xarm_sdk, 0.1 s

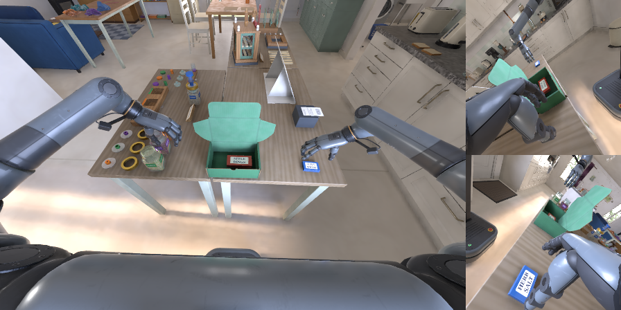R 532 -362 919, 0 1 -100, 10 100 1, 96, tips 17 -11 122, 29 105 124, 6 105 125, -18 106 121. L 502 262 1035, 0 -1 -100, -7 100 -1, 52, tips 17 -13 123, 27 -81 125, 6 -81 125, -16 -81 121. Base. Head 2 54. Camera 124 1 1482, 59 2 -81, 3 -100 0
right.set_servo_cartesian([531.6, -361.9, 919.4, 179.4, 0.2, 174.3])
right.set_gripper_position(850)
right.move_thumb(16.6, -11.5, 122.3)
right.move_index(29.0, 105.0, 123.8)
right.move_middle(5.6, 105.3, 124.8)
right.move_ring(-17.9, 106.1, 121.4)
left.set_servo_cartesian([501.7, 261.8, 1035.1, -179.5, -0.2, -176.0])
left.set_gripper_position(459)
left.move_thumb(16.6, -12.6, 123.5)
left.move_index(26.6, -80.9, 124.8)
left.move_middle(5.6, -81.1, 124.7)
left.move_ring(-15.7, -81.3, 120.8)
base.move(0.0, 0.0, 0.0)
head.move(1.6, 54.1)

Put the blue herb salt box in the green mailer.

right.set_servo_cartesian([530.7, -366.0, 918.0, 179.8, 0.0, 175.6])
right.move_thumb(16.7, -12.1, 122.6)
right.move_index(28.5, 105.5, 123.9)
right.move_middle(5.6, 105.7, 124.8)
right.move_ring(-18.4, 106.2, 121.4)
left.set_servo_cartesian([501.5, 262.4, 1035.0, -179.5, -0.2, -176.0])
left.set_gripper_position(458)
left.move_thumb(16.8, -12.1, 123.5)
left.move_index(27.0, -80.4, 124.8)
left.move_middle(5.6, -80.6, 124.7)
left.move_ring(-16.0, -81.5, 120.8)
head.move(1.5, 54.1)
